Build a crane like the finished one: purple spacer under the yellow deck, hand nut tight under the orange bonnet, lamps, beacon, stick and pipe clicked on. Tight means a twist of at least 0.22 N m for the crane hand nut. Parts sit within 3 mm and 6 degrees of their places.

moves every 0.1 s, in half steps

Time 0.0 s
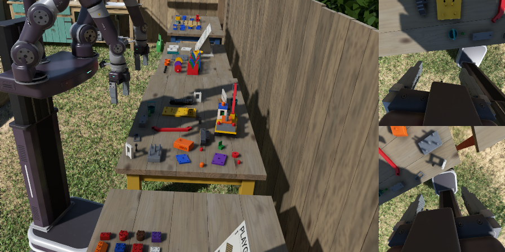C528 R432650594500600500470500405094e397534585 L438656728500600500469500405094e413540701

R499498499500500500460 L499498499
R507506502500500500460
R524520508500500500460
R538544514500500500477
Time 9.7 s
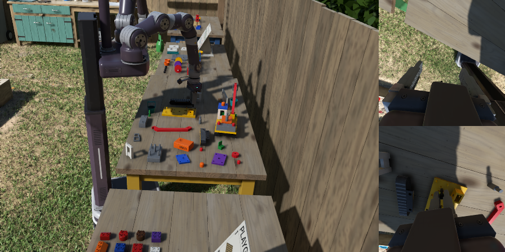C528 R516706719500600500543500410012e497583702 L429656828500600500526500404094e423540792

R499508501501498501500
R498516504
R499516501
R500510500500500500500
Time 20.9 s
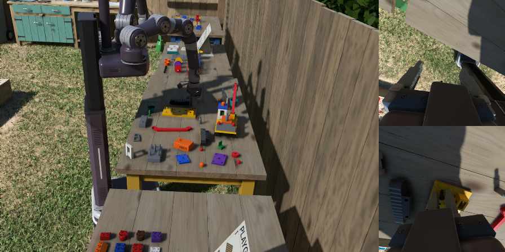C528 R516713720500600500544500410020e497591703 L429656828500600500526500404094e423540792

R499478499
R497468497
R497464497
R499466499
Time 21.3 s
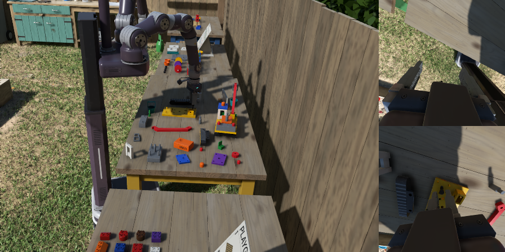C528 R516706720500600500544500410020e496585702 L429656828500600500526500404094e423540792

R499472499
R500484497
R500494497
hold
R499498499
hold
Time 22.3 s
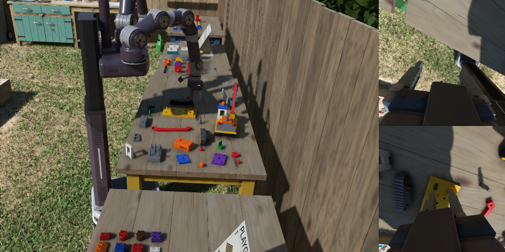C528 R518701713501600501548500412034e498578699 L429656829500600500526500404094e423540792

R524488409499482501500
R526494399499478501500
R526498396500476500500
R526506399500480500500
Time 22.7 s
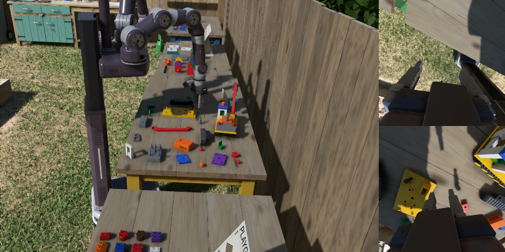C528 R524700692500600501562500421034e506575685 L429656828500600500526500404094e423540792

R522514410499484499500
R514524440499488499500
R507530469
R502520487
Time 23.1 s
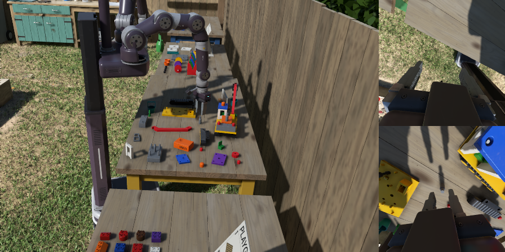C528 R526705681500600500567500426034e511579675 L429656828500600500526500404094e423540792

hold
hold
hold
hold
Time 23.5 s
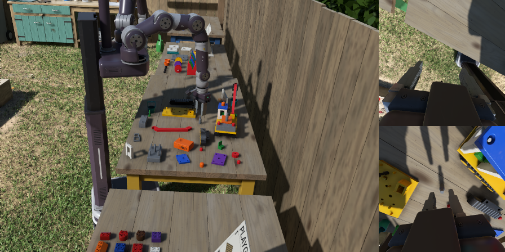C528 R527705680501600500567500426034e511580675 L429656828500600500526500404094e423540792

hold
hold
R500520497500498500500
R499540496500498503500
R497548497
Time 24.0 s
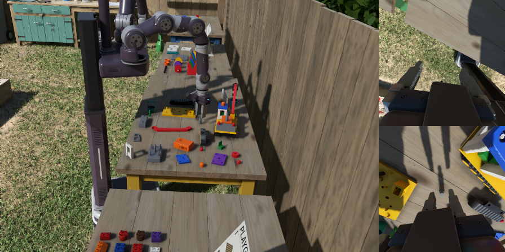C528 R527710680499600500568500426034e512585675 L429656828500600500526500404094e423540792

R499548499
R497540497
R497528497
R499512499
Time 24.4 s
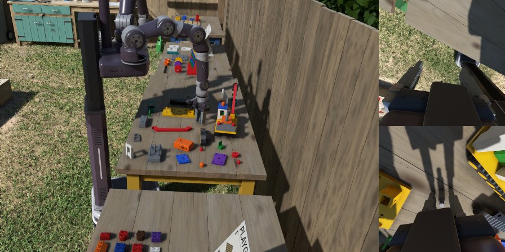C528 R526719680499600500568501426034e513594675 L429656828500600500526500404094e423540792

hold
hold
R497498497501500499466
hold
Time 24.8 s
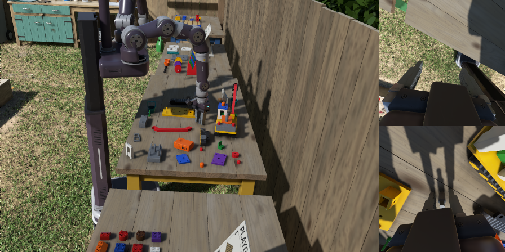C528 R526719680500600500568500426022e513594675 L429656828500600500526500404094e423540792

R500500497500500500500
hold
hold
hold
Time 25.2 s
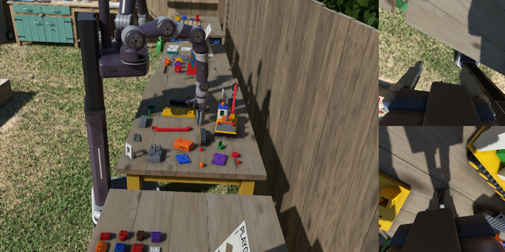C528 R527719680500600500568500426015e513594675 L429656828500600500526500404094e423540792

R499478499
R497456494
R489446474500496500500
R479444451500492500500
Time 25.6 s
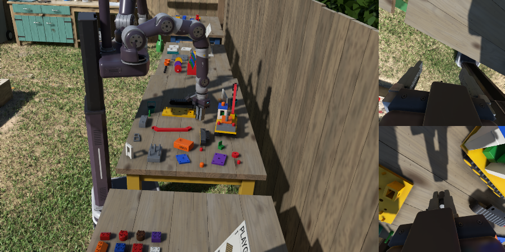C528 R526712678500600500568500427015e512586674 L429656829500600500526500404094e423540792

R469452430499488501500e511448454 Le499500499
R463464414499486501500e517458440 Le499500499
R460474408501486501500e512470428 Le499500499
R462480407500484500500e504478419 Le499502499
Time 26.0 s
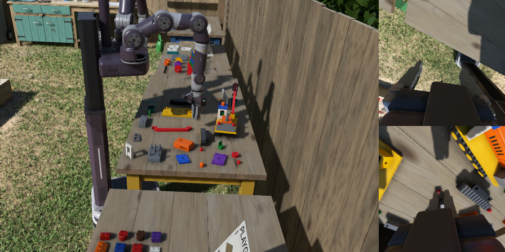C528 R519703661500600501575501434015e515576660 L429656828500600500526500404094e423540792

R460484405499484501500
R459486404499484501500
R456488404499484501500
R458490403499484501500
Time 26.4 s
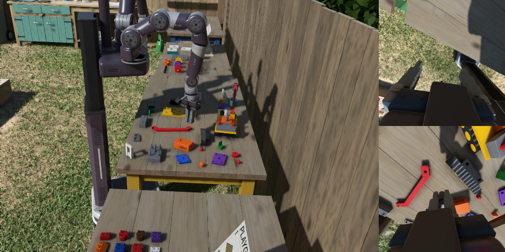C528 R510700640499600501583501444015e513573640 L429656828500600500526500404094e423540792

R459494404499484501500
R459496404497486500500
R460500411497488500500
R464506421499490501500
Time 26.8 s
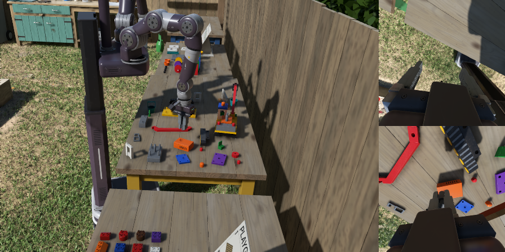C528 R502699620499600500588501453015e506572618 L429656828500600500526500404094e423540792

R476518448500494500500
R488526476
R496520490497498500500
hold
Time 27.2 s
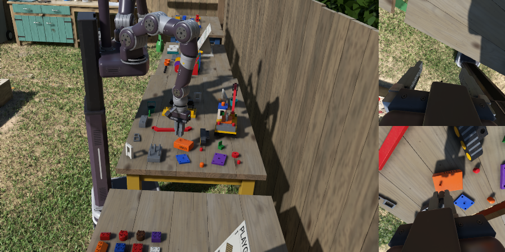C528 R498703613499600500590500456015e503577610 L429656828500600500526500404094e423540792

hold
hold
R497498500
hold
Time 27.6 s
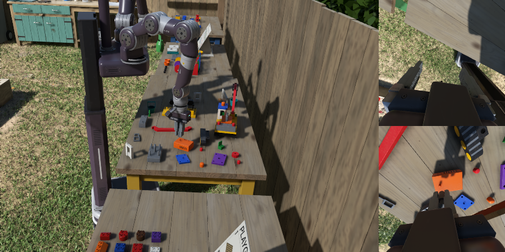C528 R498703613499600499590500456015e504577610 L429656828500600500526500404094e423540792

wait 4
R499500501
hold
hold
hold
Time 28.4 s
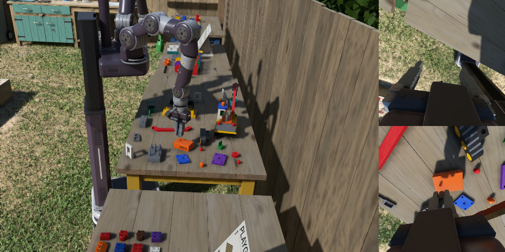C528 R498704613499600499590500456015e504577610 L429656828500600500526500404094e423540792

R501508510
R504518518503500500500
R502520514
R500514506
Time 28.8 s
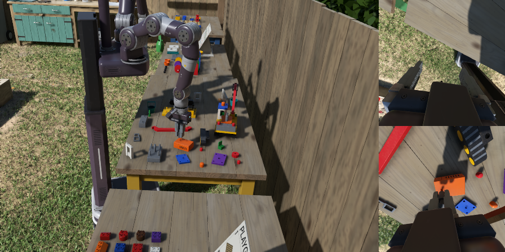C528 R499707616499600501590501456015e505580612 L429656828500600500526500404094e423540792

R497508500
hold
R499498499
hold
hold
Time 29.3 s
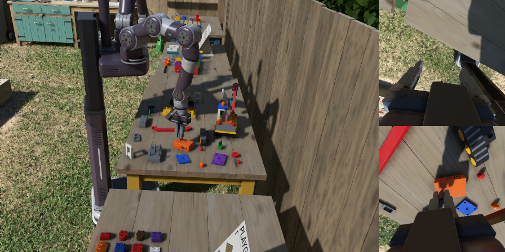C528 R499708616499600501590501456015e505581612 L429656828500600500526500404094e423540792

hold
hold
R500506500499502499500
R500512500497502500500
R499508499
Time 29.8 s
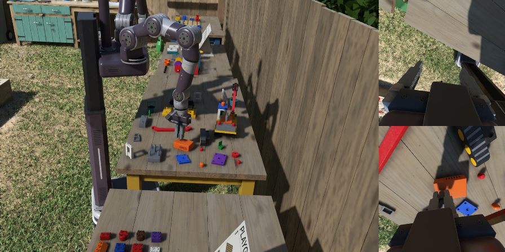C528 R499709616499600500590500456015e506583613 L429656828500600500526500404094e423540792

R499502499
hold
hold
R497506500
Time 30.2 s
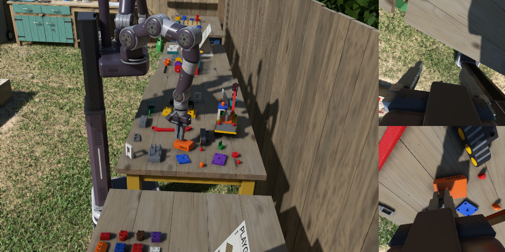C528 R499710616499600499590500456015e506583613 L429656828500600500526500404094e423540792

R499512499
R500512500
R500516500
R499522499
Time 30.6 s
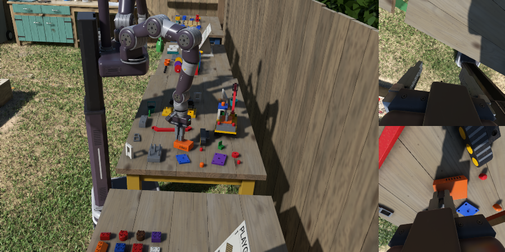C528 R499711616500600499590500456015e506585613 L428656828500600500526500404094e423540792

R499526499
hold
hold
hold
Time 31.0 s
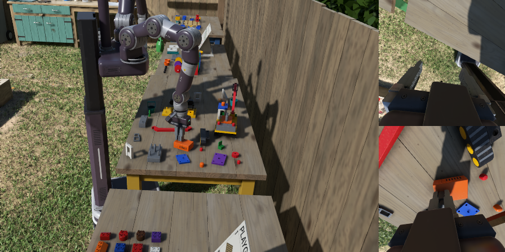C528 R499712616500600499590500456015e506585612 L428657829500600500526500404094e423540792

hold
hold
R499514499
R499506499
R500498500
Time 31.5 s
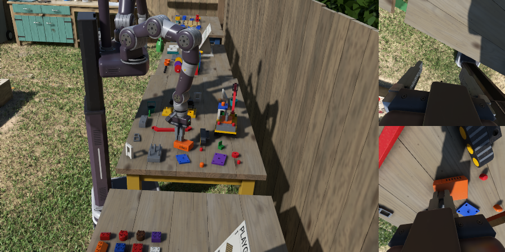C528 R499712616500600499590500456015e506585612 L429656828500600500526500404094e423540792

R500490500
R499490499
hold
hold
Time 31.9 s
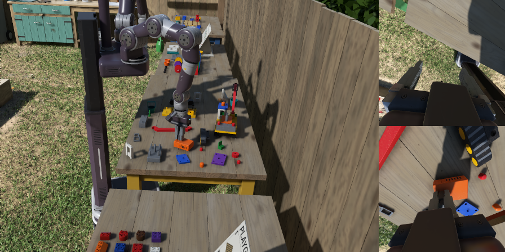C528 R499710616499600499590500456015e506584613 L429656828500600500526500404094e423540792

hold
hold
R500504500
R499508499
hold
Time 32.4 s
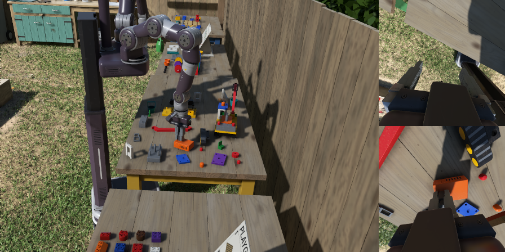C528 R499711616499600499590500456015e506585613 L429656828500600500526500404094e423540792

R497500500500500500510
R499500501500500500508
hold
hold
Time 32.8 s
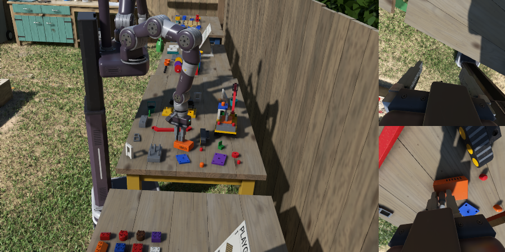C528 R499711616499600499590500456023e506585613 L429656828500600500526500404094e423540792

R499496499
R499486499
R497474500
R499460499
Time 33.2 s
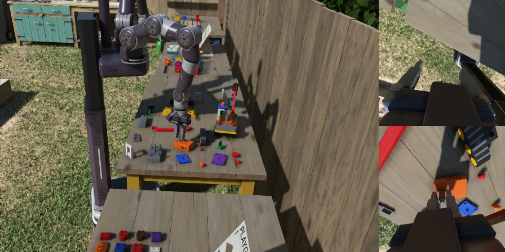C528 R499709616499600499590500456023e506582613 L429656828500600500526500404094e423540792

R499452501
R499456501
R499466499
R499480499
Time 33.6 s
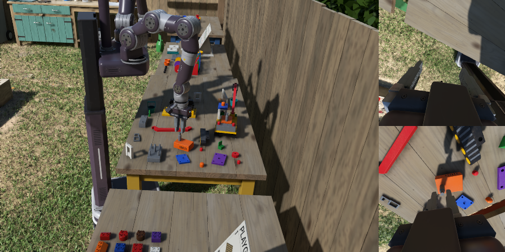C528 R499699616500600499590500456023e504572614 L429656828500600500526500404094e423540792

hold
hold
hold
hold
R517488506500494500540
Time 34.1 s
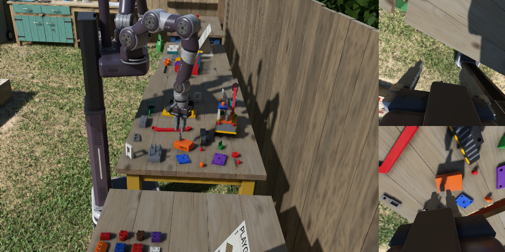C528 R499699616499600499590500456023e504572614 L429656828500600500526500404094e423540792

R536480512500486500540
R556482521501478499540
R569490526501472499500
R559494522500476500500
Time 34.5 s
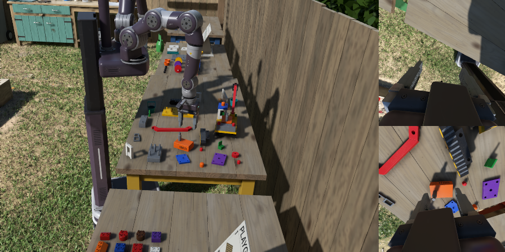C528 R510695620500600499595500470064e507568622 L429656828500600500526500404094e423540792

R541498514500482500500
R532500508500486500500
R531500509500488500500
R532498511501486499500
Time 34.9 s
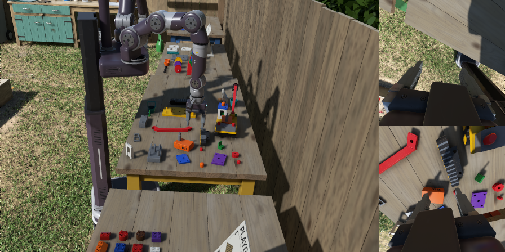C528 R519695623500600500598500482064e511569626 L429656828500600500526500404094e423540792

R536502512499484499500
R550510518499480499500
R555518520500478500500
R535526514500486500500
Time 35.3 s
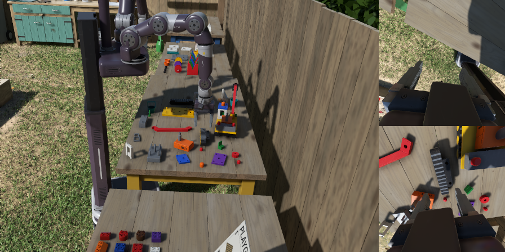C528 R529698627500600500600500497064e514573632 L429656828500600500526500404094e423540792

R515524505
R503512500
R499502499
R497500500500498500500
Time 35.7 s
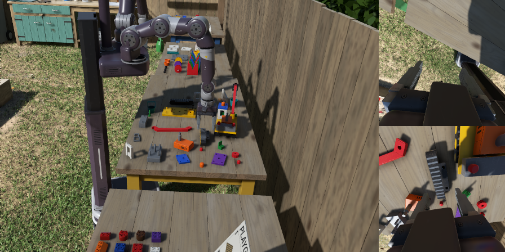C528 R531701628500600500600500498064e515576632 L429656828500600500526500404094e423540792

hold
R499498499
hold
hold
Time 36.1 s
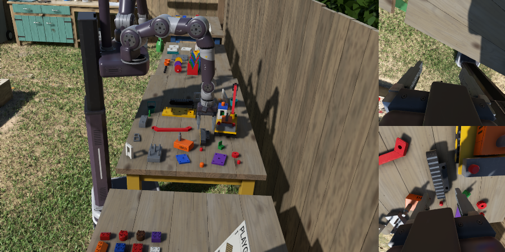C528 R531701628500600499600500499064e515576632 L429656828500600500526500404094e423540792

hold
hold
R497518497501502499500
R499538496
R499548496
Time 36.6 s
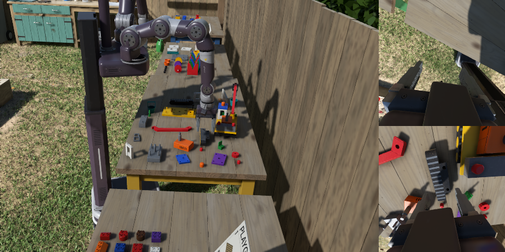C528 R531705628500600500600500498064e516580632 L429656828500600500526500404094e423540792

R500548497
R499538499
R497526500
R497512500
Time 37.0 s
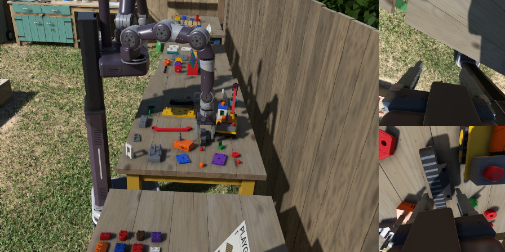C528 R531714627500600500600500498064e517589631 L429656828500600500526500404094e423540792

hold
hold
R499500499500500500460
R499500499500500500460
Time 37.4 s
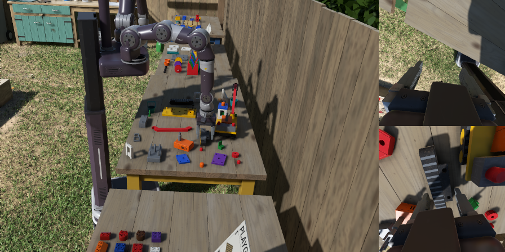C528 R531715628500600500600500499048e517589631 L429656828500600500526500404094e423540792

R499498499500500500460
R499498499500500500490
R499498499500500500490
R499498499500500500490
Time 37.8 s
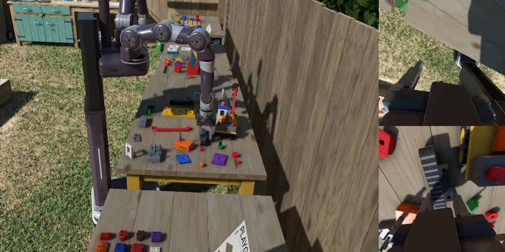C528 R531715627500600500600500498046e517589631 L429656828500600500526500404094e423540792

hold
hold
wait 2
R497476500
R496450498
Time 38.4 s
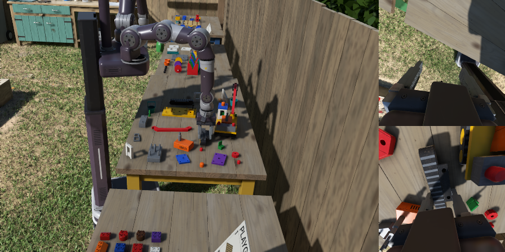C528 R531713627500600500600500498046e517587631 L429656828500600500526500404094e423540792

R489430494
R476418487
R455418476
R437428463
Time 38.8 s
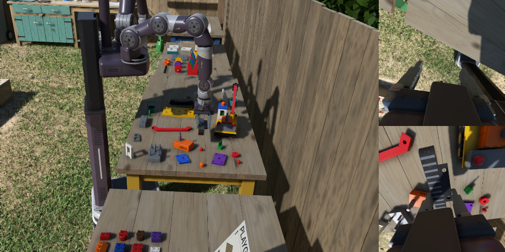C528 R526697625501600500600499499046e512571629 L429656828500600500526500404094e423540792

R424442454
R414454449
R411464446e439464447 Le501500501
R408474446
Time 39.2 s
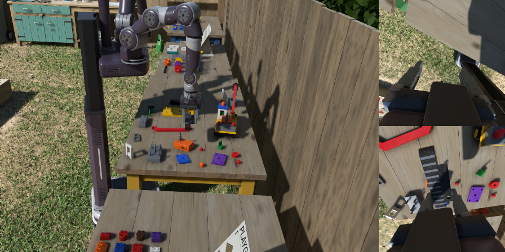C528 R508686614501600500600499499046e501559618 L429656828500600500526500404094e423540792

R407482445
R407488442
R405494443
R407500445
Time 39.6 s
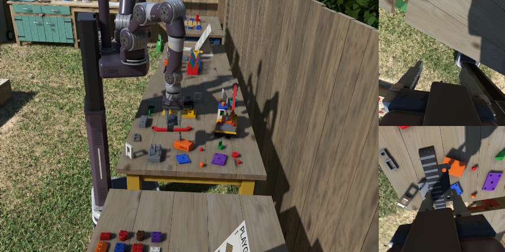C528 R488683602501600500600499499046e486556604 L429656828500600500526500404094e423540792

R407508445
R407516448
R410528448
R415542451
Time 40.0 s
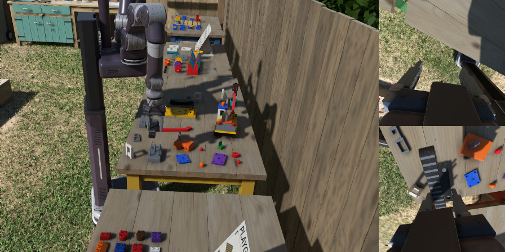C528 R468687590501600500600499499046e468560590 L429656828500600500526500404094e423540792

R433558461
R453568473
R474564484
R490548495
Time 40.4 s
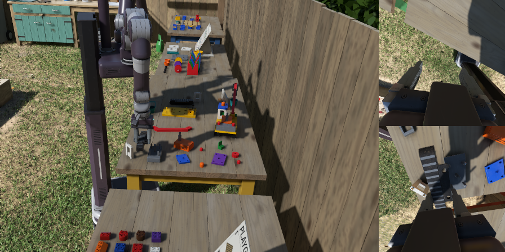C528 R457700584500600500600500499046e458573581 L429656828500600500526500404094e423540792

R497526500
R500508500
Re475504595
Re475504595
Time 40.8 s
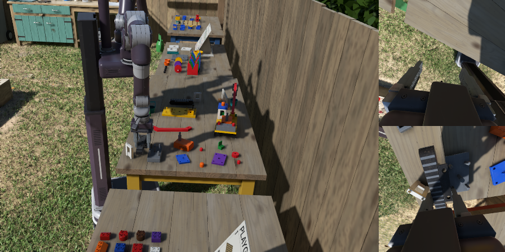C528 R457704584500600500600500498046e458577580 L429656828500600500526500404094e423540792

Re475502595
Re475502595
Re475502595
Re475502595
Re475502595
Re475502595
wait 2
R511506500
R521512499
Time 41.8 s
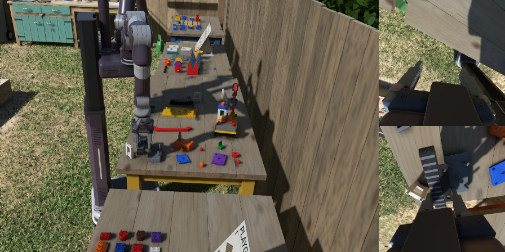C528 R458705584500600500600500499046e459578580 L429656828500600500526500404094e423540792

R521512499
R516512499
R508512500
R503510500
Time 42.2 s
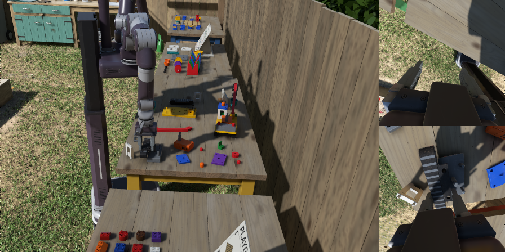C528 R461708584500600500600500498046e463581580 L429656828500600500526500404094e423540792

hold
R499500501
hold
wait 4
R501502499
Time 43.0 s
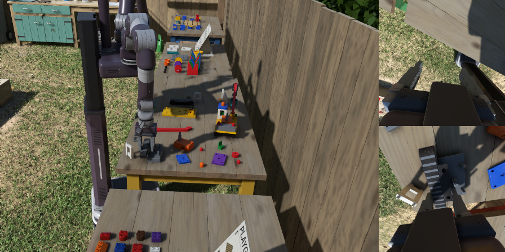C528 R461709584500600500600500498046e463582580 L429656828500600500526500404094e423540792

R501506499500500497500
R500508500
R500508500500500500500
R500504500
